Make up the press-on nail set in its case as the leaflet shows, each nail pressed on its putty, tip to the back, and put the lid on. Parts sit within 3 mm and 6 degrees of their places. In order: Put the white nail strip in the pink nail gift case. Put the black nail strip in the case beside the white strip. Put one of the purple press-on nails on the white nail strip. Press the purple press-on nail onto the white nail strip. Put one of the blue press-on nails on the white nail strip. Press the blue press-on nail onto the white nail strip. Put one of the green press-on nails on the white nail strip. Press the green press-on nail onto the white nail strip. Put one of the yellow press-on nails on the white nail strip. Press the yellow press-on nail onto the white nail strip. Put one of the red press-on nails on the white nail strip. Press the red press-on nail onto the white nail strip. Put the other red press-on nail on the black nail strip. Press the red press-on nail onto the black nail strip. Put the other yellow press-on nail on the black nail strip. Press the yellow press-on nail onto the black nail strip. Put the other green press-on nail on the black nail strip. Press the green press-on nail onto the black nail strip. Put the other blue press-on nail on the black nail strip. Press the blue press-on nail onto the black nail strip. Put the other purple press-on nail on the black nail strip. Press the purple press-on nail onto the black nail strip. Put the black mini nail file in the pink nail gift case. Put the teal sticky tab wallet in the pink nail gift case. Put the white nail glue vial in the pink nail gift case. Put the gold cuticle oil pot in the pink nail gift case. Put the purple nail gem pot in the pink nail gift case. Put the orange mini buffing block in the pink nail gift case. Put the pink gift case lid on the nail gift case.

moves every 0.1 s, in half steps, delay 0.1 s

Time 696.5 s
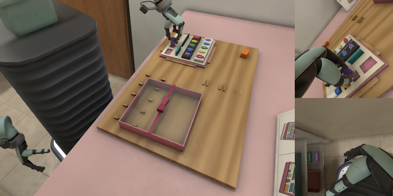C548 R398679326588547499457580458081t513490603i518589604m503590605e342575356 L526600419500600501409500542008t513476604i513449605m506463553e473548495

L500496498
hold
L500500498
L502506500
L502508500
L500508500498500500500
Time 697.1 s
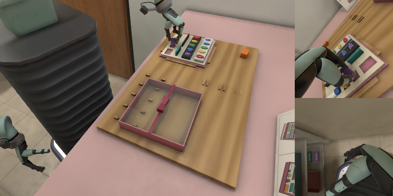C548 R398679326588547499457580458081t513490603i518589604m503590605e342575356 L526602419500600501409500542008t513476604i513449605m506463553e473549495

L500508500
L500508500
L500508498
L500508498
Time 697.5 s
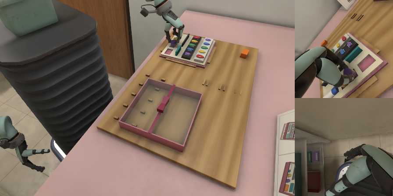C548 R398679326588547499457580458081t513490603i518589604m503590605e342575356 L526604419500600500409500542008t513476604i513449605m506463553e472550495

L500504498
hold
hold
Lt501493498i501506498
Lt500497499i500502499
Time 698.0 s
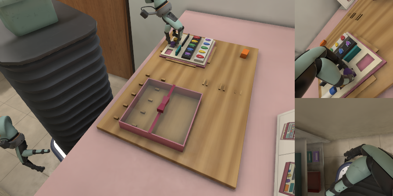C548 R398679326588547499457580458081t513490603i518589604m503590605e342575356 L526605419500600500409500542008t513476604i513449605m506463553e472550495

Lt500501500i500499500
Lt500502500i500499500
Lt500502500i500499500
Lt500502500i500498500
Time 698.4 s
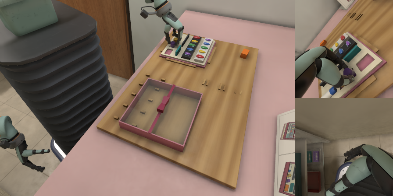C548 R398679326588547499457580458081t513490603i518589604m503590605e342575356 L526605419500600500409500542011t513478604i513447605m506463553e472550495

Lt500504500i500495500m500500501
Lt500503500i500494500m500500502
Lt500501500m500501506
Lm500501506
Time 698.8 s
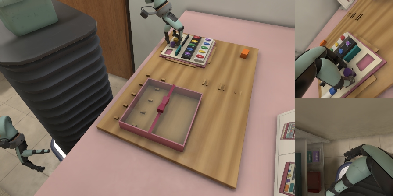C548 R398679326588547499457580458081t513490603i518589604m503590605e342575356 L526605419500600500409500542016t512481604i513441605m506463556e472550495

Lm500500506
hold
hold
L501496498
L501490498
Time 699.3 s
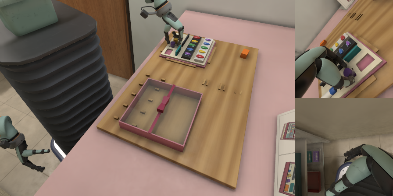C548 R398679326588547499457580458081t513490603i518589604m503590605e342575356 L526605419500600500409500542016t512481604i513440605m506463562e472550495

L500484498
L498478499e508486506
L500472498
L500472500m500500501
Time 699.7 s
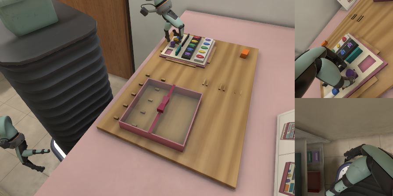C548 R398679326588547499457580458081t513490603i518589604m503590605e343575356 L526601419500600500409500542016t512481604i513440605m506463562e474548496

L500476498
L501482498
L501490498
L500494498
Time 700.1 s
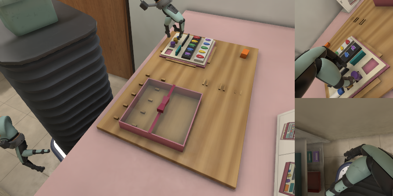C548 R398679326588547499457580458081t513490603i518589604m503590605e343575356 L526597419500600500409500542016t512481604i513440605m506463562e475546496

hold
hold
L525498494500502500500t500503500i500497500
L555498489
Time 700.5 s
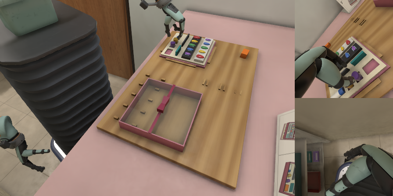C548 R398679326588547499457580458081t513490603i518589604m503590605e343575356 L527597419500600500409500542017t512481604i513440605m506463562e476546496

L580500483502504500500
L598500479500506500500
L610498479500508498500
L614496478500508498500
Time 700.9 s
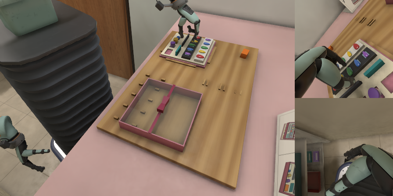C548 R398679326588547499457580458081t513490603i518589604m503590605e343575356 L546598416499600500411499545021t512483604i513438605m506463563e491545489

L616496477500508498500
L616496477500508498500
L616496477501506498500
L614498478501506498500
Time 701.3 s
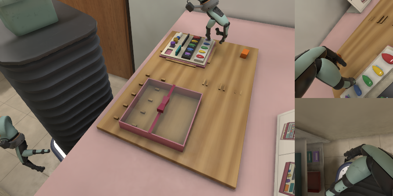C548 R398679326588547499457580458081t513490603i518589604m503590605e343575356 L571598411500600500414500551021t512484604i513437605m506463563e507544477

L602500480500506498500
L584500483500506498500
L558506486
L535508492501502498500
